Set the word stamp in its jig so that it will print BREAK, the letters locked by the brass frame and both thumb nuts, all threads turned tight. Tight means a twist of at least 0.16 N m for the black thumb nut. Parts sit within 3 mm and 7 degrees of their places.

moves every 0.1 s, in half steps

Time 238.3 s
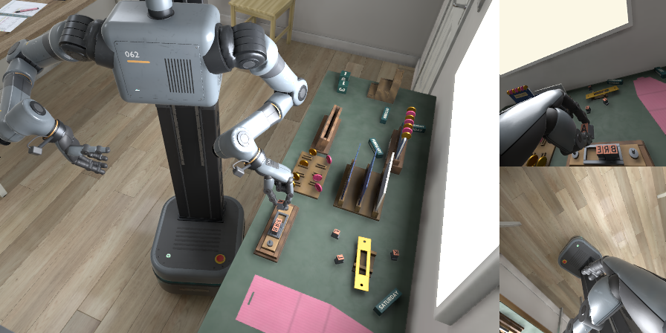C548 R395694433592540505460589522096t517487622i529606623m506607625r482607621e326658507 L523711413513595470401514501003t517468623i525440625m506455563r486458556e534683505

L455496502500518500500e461512519
L437510502496526501500e460504532
L446514504496522501500e462500531
L466512502498514500500e469500524
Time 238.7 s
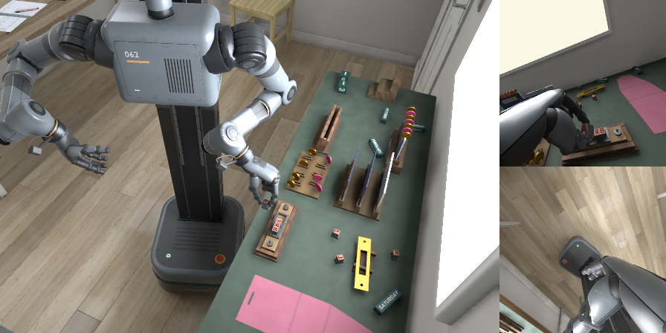C548 R395694433592540505460589522096t517487622i529606623m506607625r482607621e326658507 L512712414508594468402514515003t517468623i525440625m506455563r486458556e525684511

L484508500500508500500e483500514
hold
hold
hold
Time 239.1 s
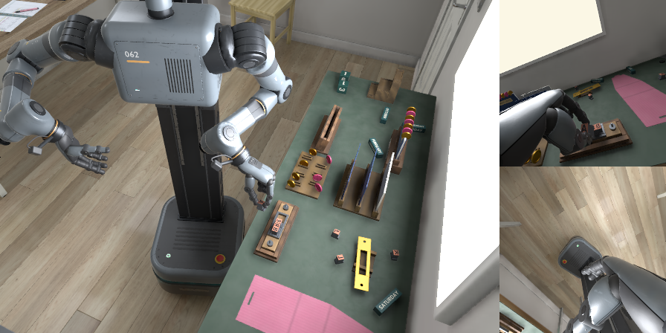C548 R395694433592540505460589522096t517487622i529606623m506607625r482607621e326658507 L510713413507594468403514519003t517468623i525440625m506455563r486458556e523684512

B503500505
B510500518
B520501536
L501502496 B529501552
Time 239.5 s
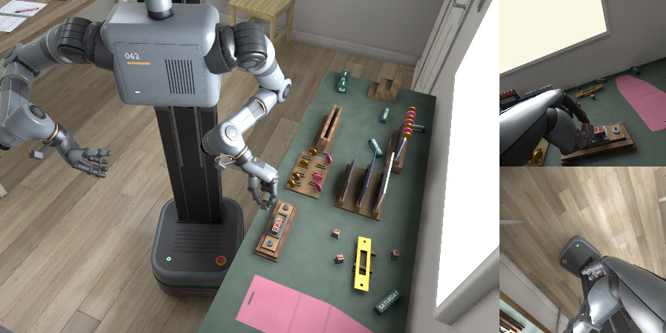C548 R398693427591540509459589519096t517487622i529606623m506607625r482607621e326658496 L514712414509594468402514514003t517468623i525440625m506455563r486458556e522684512

R504502489 L503504493 B535502561
B536502563
B534502560
B529502550
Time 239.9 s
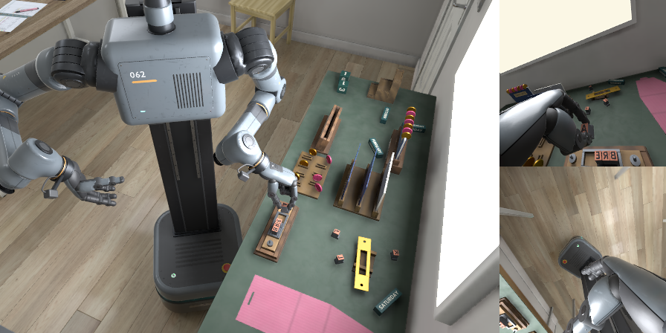C548 R412694403588540527456589512096t517487622i529606623m506607625r482607621e328658458 L529713412515594471401514495003t517468623i525440625m506455563r486458556e518684511

R499498506 B521501536
B511501517
B503500509
R495498507 B500500519
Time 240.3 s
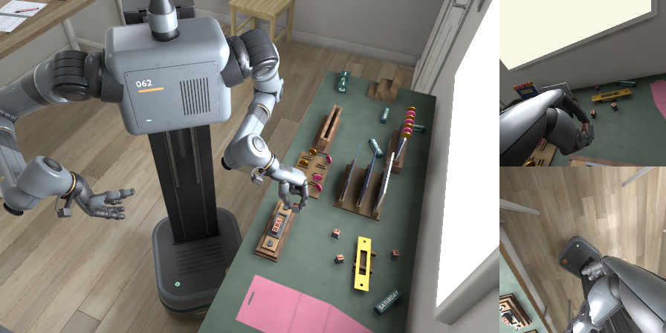C548 R419694395585540534455589509096t517487622i529606623m506607625r482607621e331658444 L534713412517594472402514488003t517468623i525440625m506455563r486458556e516684510

B499500535
B500500542
B500500534
hold
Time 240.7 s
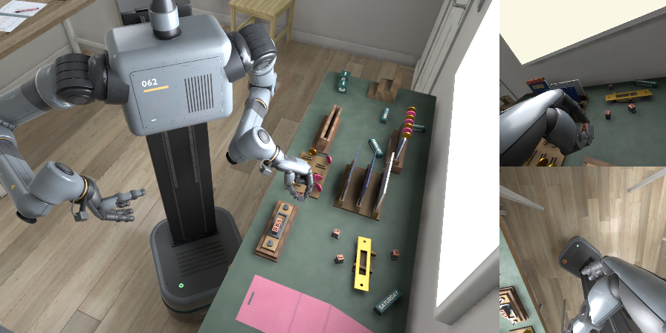C548 R427694393582540542455589504096t517487622i529606623m506607625r482607621e334658432 L540713422520594473404514477003t517468623i525440625m506455563r486458556e511684518

L498498498
L496498501
hold
hold
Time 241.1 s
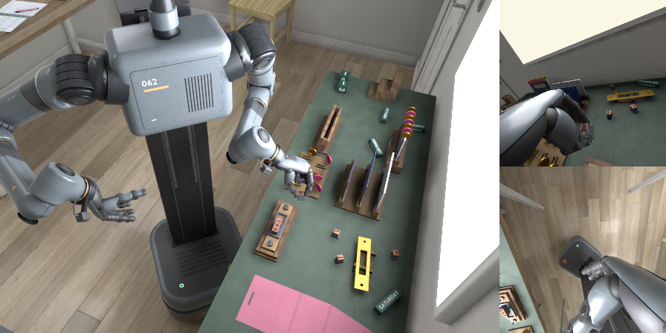C548 R426694393582540542455589504096t517487622i529606623m506607625r482607621e334658432 L539713423520594473404514477003t517468623i525440625m506455563r486458556e511684518

hold
hold
hold
L501496496e492506494
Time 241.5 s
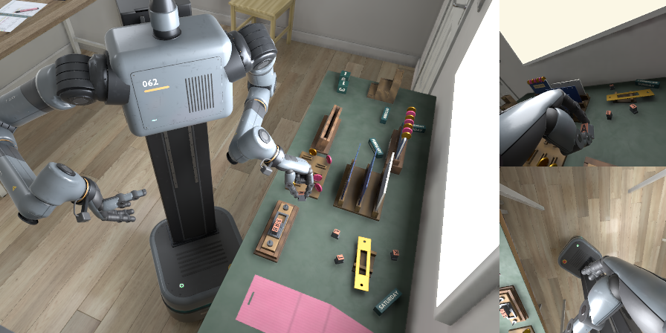C548 R427694393582540542455589504096t517487622i529606623m506607625r482607621e334658432 L540713422520594473404514477003t517468623i525440625m506455563r486458556e511684518

L504494489500502502500e483510488
L507498484e480512486
L507500486e485510487
L502500491498500498500e490506494
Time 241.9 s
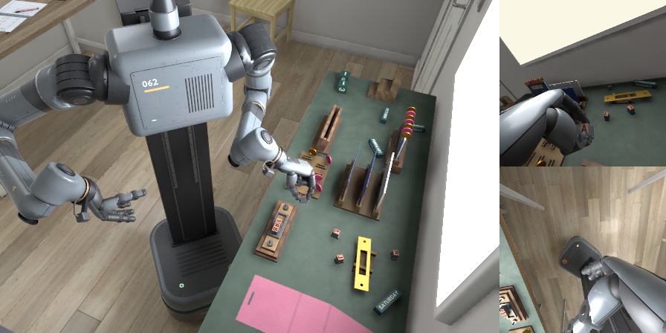C548 R427694393582540542455589504096t517487622i529606623m506607625r482607621e334658432 L541712420519595474403513478003t517468623i525440625m506455563r486458556e507687515

hold
hold
hold
B496500495
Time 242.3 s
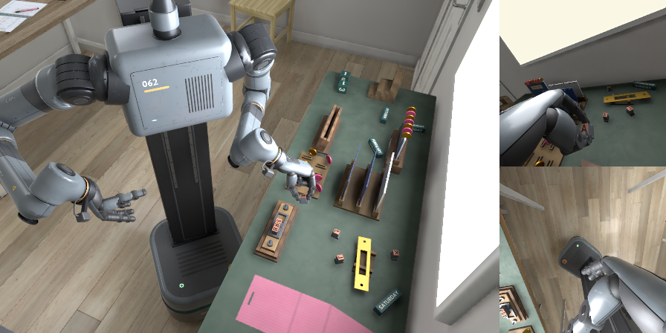C548 R427694393582540542455589504096t517487622i529606623m506607625r482607621e334658432 L541712419519594473403513478003t517468623i525440625m506455563r486458556e507687515

B486500480
B474501462
R494498510 L495496507 B467502449
B466502449
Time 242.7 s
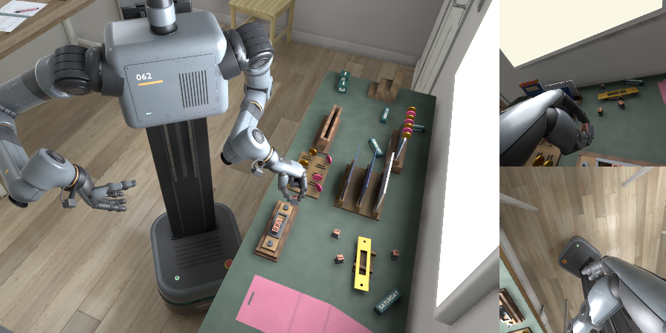C548 R416694404585540534455589508096t517487622i529606623m506607625r482607621e328658453 L532713419516594471402513488003t517468623i525440625m506455563r486458556e508687518

B472501461
R505500495 B484500481
hold
R506502488 L506504490
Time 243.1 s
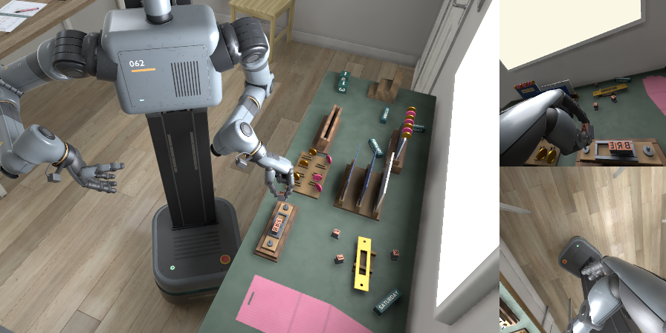C548 R408693416588540527456589511096t517487622i529606623m506607625r482607621e324658470 L525712421514594469401513495003t517468623i525440625m506455563r486458556e509687520

hold
hold
L497498507500500500500
hold
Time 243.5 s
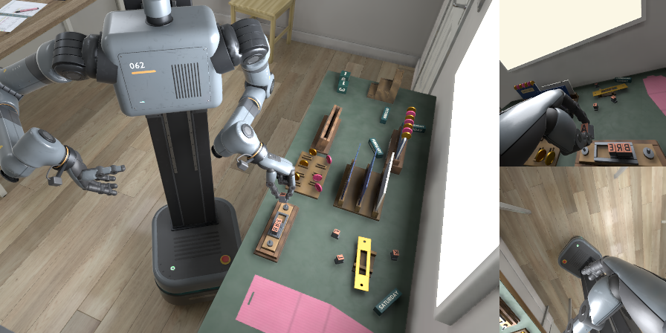C548 R409694415588540527456589511096t517487622i529606623m506607625r482607621e324658469 L526712421514594470401513495003t517468623i525440625m506455563r486458556e509687520

hold
hold
L494498491502502502500
L488496484505506503500
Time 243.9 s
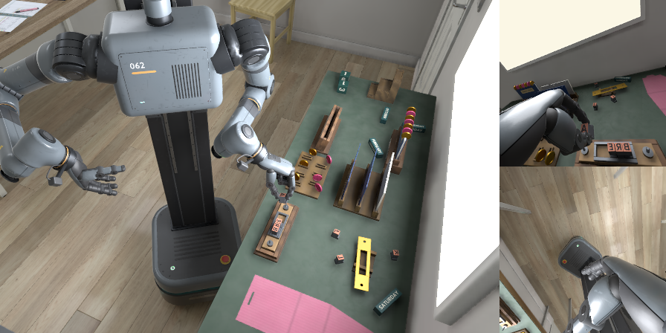C548 R409694414588540527456589512096t517487622i529606623m506607625r482607621e324658469 L525712420514595470401513496003t517468623i525440625m506455563r486458556e509688519

L479496472500510502500
L475498461496512501500
L478502466496510501500
L485502479498506500500
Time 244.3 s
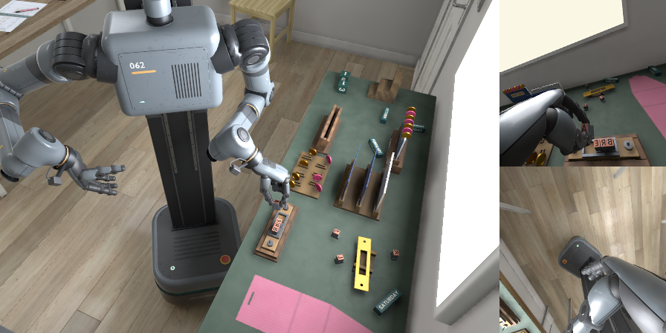C548 R409694414588540527456589512096t517487622i529606623m506607625r482607621e324658469 L520712413510594469401512503003t517468623i525440625m506455563r486458556e509691514

L494500491
hold
L500500500
hold
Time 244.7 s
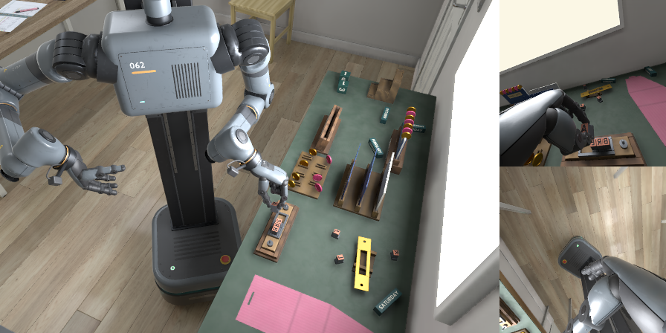C548 R409694415588540527456589512096t517487622i529606623m506607625r482607621e324658469 L520712411510594469401512504003t517468623i525440625m506455563r486458556e509691512

B500500502
B500500512
B500500529
R502500500 B500500546
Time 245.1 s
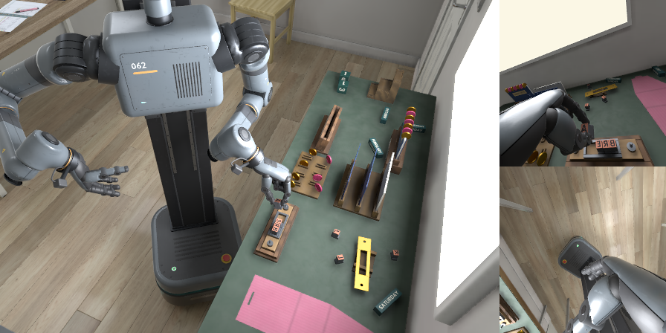C548 R413694413586540532456589509096t517487622i529606623m506607625r482607621e325658465 L523712416512594469401512499003t517468623i525440625m506455563r486458556e508691515

B500500552
L502500502 B500500547
B500500533
L498500500 B500500514
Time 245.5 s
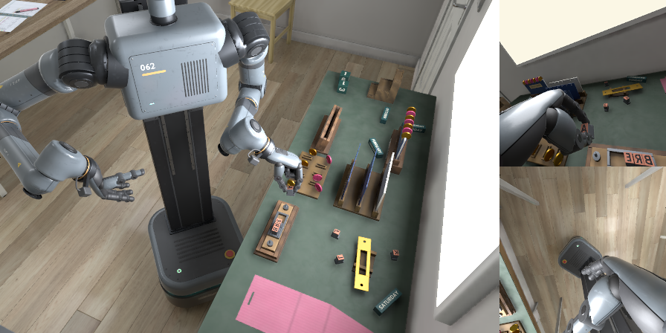C548 R423694410581540543455589503096t517487622i529606623m506607625r482607621e329658449 L532712427515594471402512486003t517468623i525440625m506455563r486458556e503691524

L498500498
hold
hold
hold
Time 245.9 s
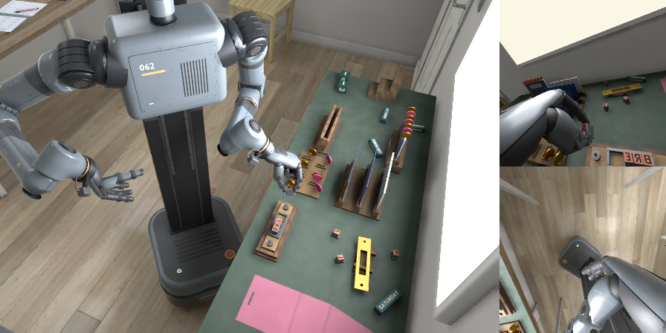C548 R422694410581540542455589504096t517487622i529606623m506607625r482607621e329658449 L531712427515594471402512487003t517468623i525440625m506455563r486458556e503691524

hold
hold
L505498505500498500500
L511496512500496500500
L514498515500496500500
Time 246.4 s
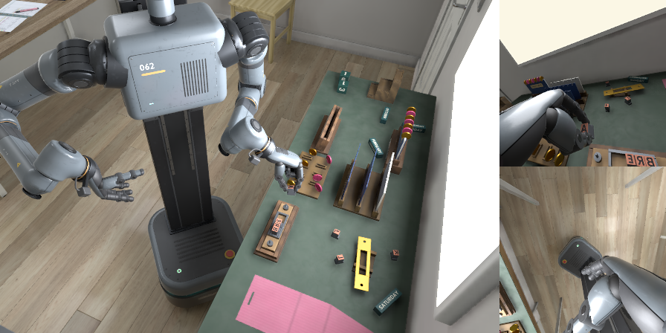C548 R422694410581540542455589504096t517487622i529606623m506607625r482607621e329658449 L532712428516594471402512485003t517468623i525440625m506455563r486458556e503691525

L512502516500494498500
L508502508
L502500502
hold
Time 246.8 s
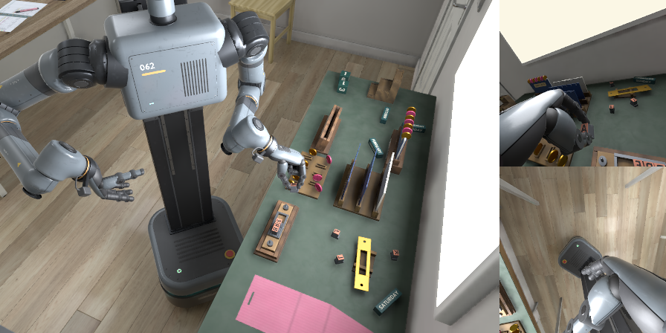C548 R422694410581540542455589504096t517487622i529606623m506607625r482607621e329658449 L534712430517594471402513483003t517468623i525440625m506455563r486458556e502690526

hold
B500500499
B500500489
B500500471
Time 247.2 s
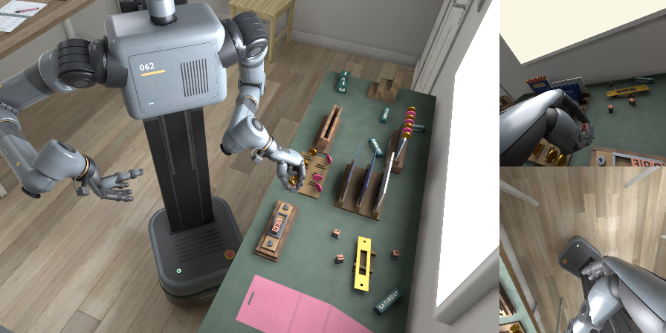C548 R421694410582540541455589504096t517487622i529606623m506607625r482607621e329658450 L533712428517594471402513484003t517468623i525440625m506455563r486458556e503690526

R498500500 B500500453
L498500498 B500500447
B500500453
B500500468
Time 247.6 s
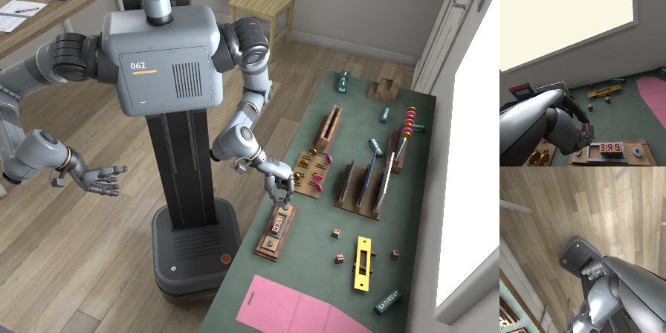C548 R409694414587540528456589511096t517487622i529606623m506607625r482607621e325658466 L523712415512594469401513499003t517468623i525440625m506455563r486458556e508690516

L502500502
R504500499
hold
hold
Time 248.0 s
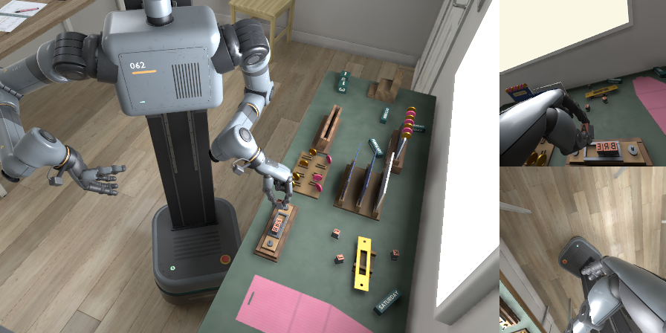C548 R409694414588540527456589511096t517487622i529606623m506607625r482607621e324658469 L523712414512594469401513500003t517468623i525440625m506455563r486458556e508690515

hold
hold
hold
L500500498
L491498490500504502500
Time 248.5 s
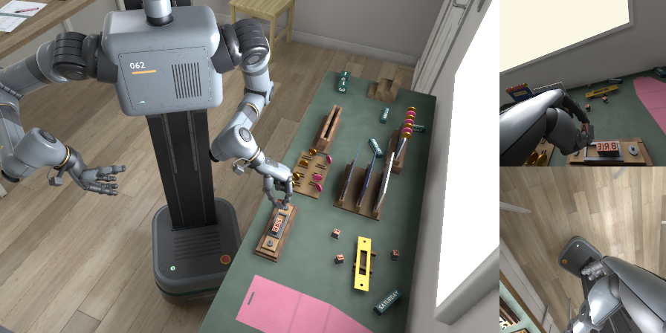C548 R409694414588540528456589511096t517487622i529606623m506607625r482607621e324658469 L523712414512594469401513500003t517468623i525440625m506455563r486458556e508690515

L483496479502508502500
L478498474500510500500
L480502476498508500500
L488502484498504500500
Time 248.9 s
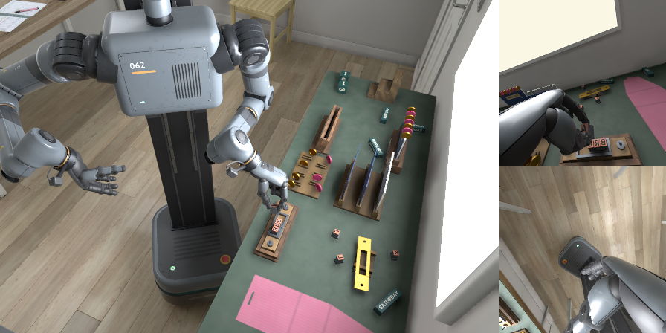C548 R409694414588540528456589511096t517487622i529606623m506607625r482607621e324658469 L519712409510594468401512506003t517468623i525440625m506455563r486458556e508692511

L495500495500502500500
L500500500
hold
hold
hold
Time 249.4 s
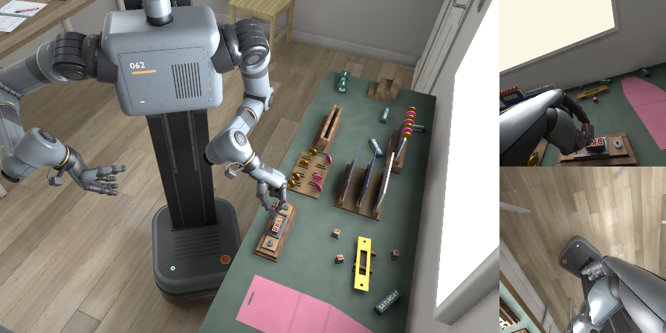C548 R409694414588540528456589511096t517487622i529606623m506607625r482607621e324658469 L518712408509594468401512507003t517468623i525440625m506455563r486458556e508693510

B500500506
B500500520
L500500502 B500500538
L502500502 B500500551
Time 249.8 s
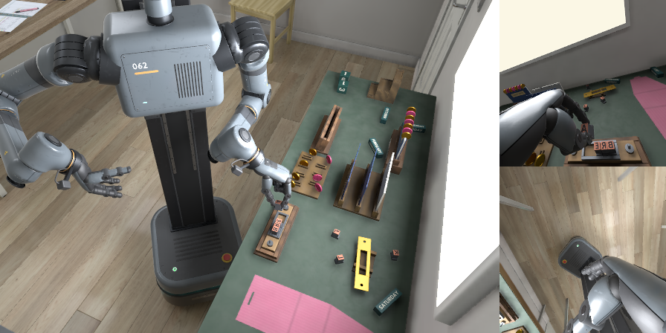C548 R414694412585540534455589508096t517487622i529606623m506607625r482607621e326658462 L524712415512594469401512499003t517468623i525440625m506455563r486458556e507693514

R504500499 B500500551
B500500540
B500500521
R496500501
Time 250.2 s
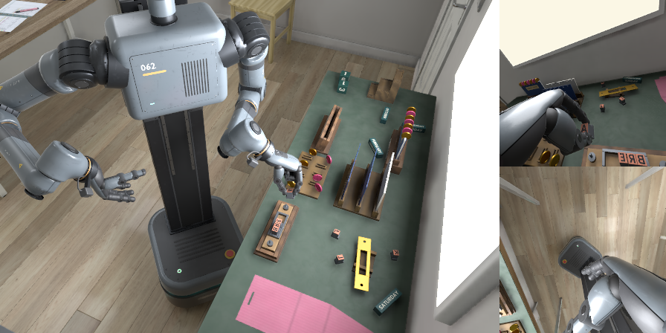C548 R423694410581540543455589503096t517487622i529606623m506607625r482607621e329658448 L531712424515594470401512489003t517468623i525440625m506455563r486458556e503693522

L496498499
hold
hold
hold
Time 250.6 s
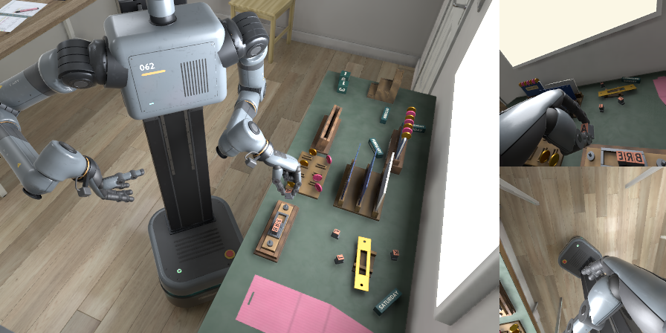C548 R422694410581540542455589504096t517487622i529606623m506607625r482607621e329658449 L530712423515594470401512489003t517468623i525440625m506455563r486458556e503693521

hold
L500500500
hold
hold
L502500502
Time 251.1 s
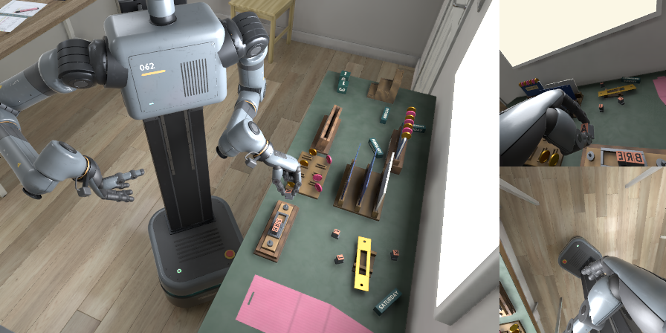C548 R422694410581540542455589504096t517487622i529606623m506607625r482607621e329658449 L530712423515594470401512490003t517468623i525440625m506455563r486458556e503693521

L506498509500498500500
L512496518502494502500
L516500523502492500500
L513502522500494498500
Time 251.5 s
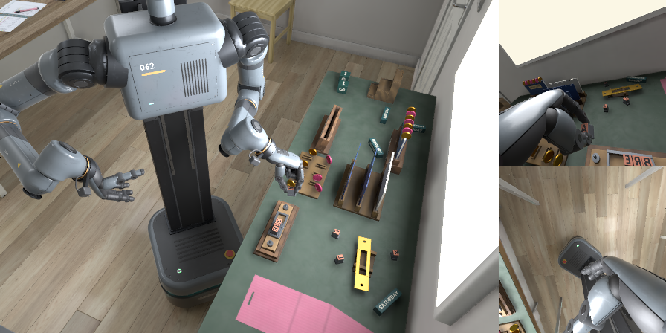C548 R422694410581540542455589504096t517487622i529606623m506607625r482607621e329658449 L533712426516595472402512486003t517468623i525440625m506455563r486458556e502692523

L509502512
L503500503500498500500
L500500500
hold
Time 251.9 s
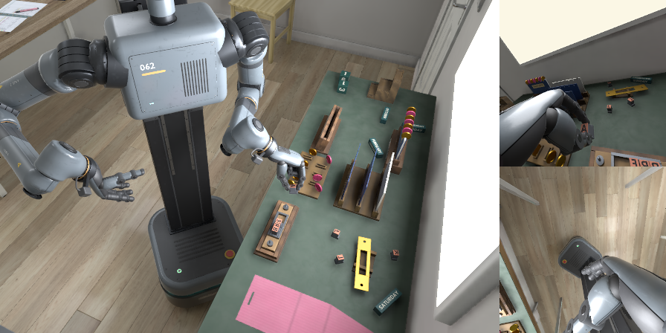C548 R422694410581540542455589504096t517487622i529606623m506607625r482607621e329658449 L534712428516594471402512484003t517468623i525440625m506455563r486458556e502691525

B500500498
B500500488
B500500471
R498500500 B500500454
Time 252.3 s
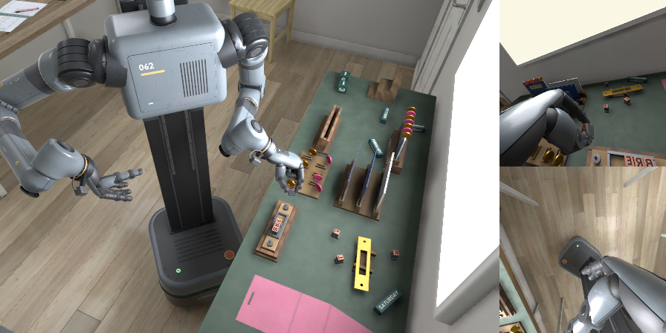C548 R420694411583540539455589505096t517487622i529606623m506607625r482607621e328658453 L532712425515594471402512488003t517468623i525440625m506455563r486458556e503691523

L498498498 B500500448
B500500453
B500500469
B500500488
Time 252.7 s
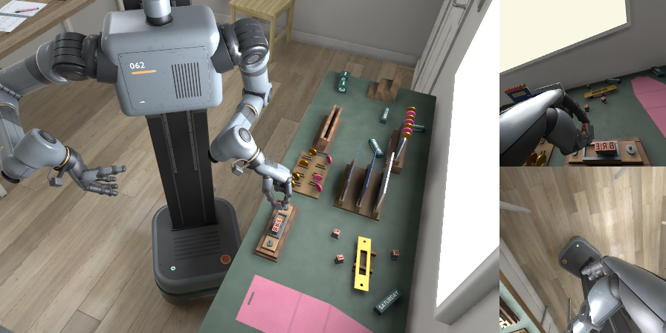C548 R409694414588540527456589511096t517487622i529606623m506607625r482607621e324658469 L522712412511594469401513502003t517468623i525440625m506455563r486458556e508691513

R504500499 L504502501
hold
hold
hold
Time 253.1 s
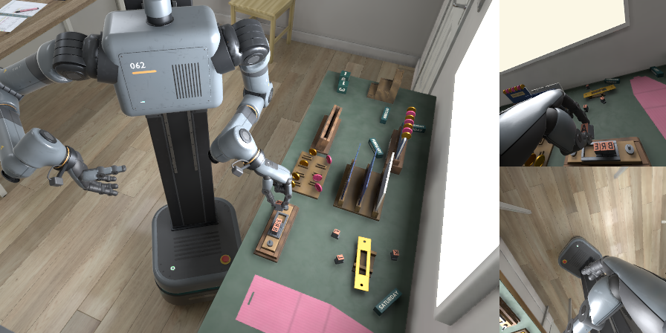C548 R409694414588540528456589511096t517487622i529606623m506607625r482607621e324658469 L523712413511594469401512502003t517468623i525440625m506455563r486458556e508691513

hold
hold
L500500498
L492498492500504500500
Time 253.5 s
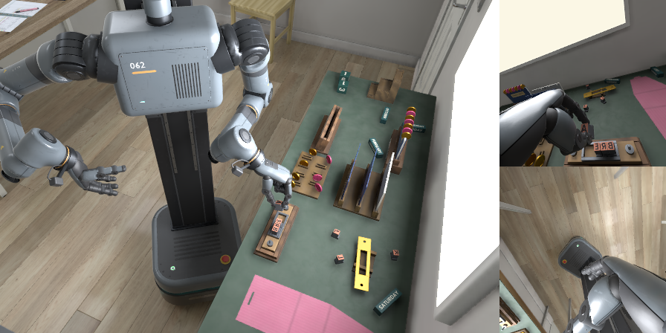C548 R409694414588540528456589511096t517487622i529606623m506607625r482607621e324658469 L522712412511594469401512502003t517468623i525440625m506455563r486458556e508691513

L484496483500506500500
L481500478500508500500
L481502478498508500500
L489502486
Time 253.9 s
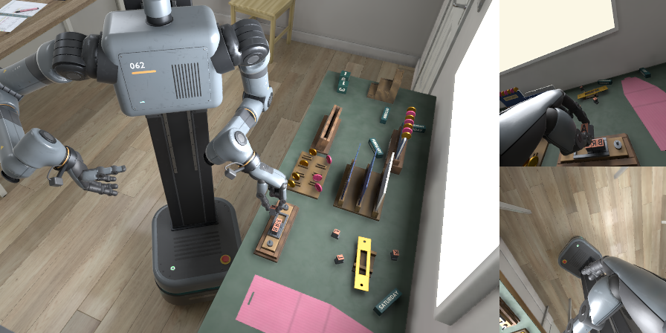C548 R409694414588540528456589511096t517487622i529606623m506607625r482607621e324658469 L518712408510594468401512507003t517468623i525440625m506455563r486458556e508693510

hold
hold
hold
B500500505
B500500520
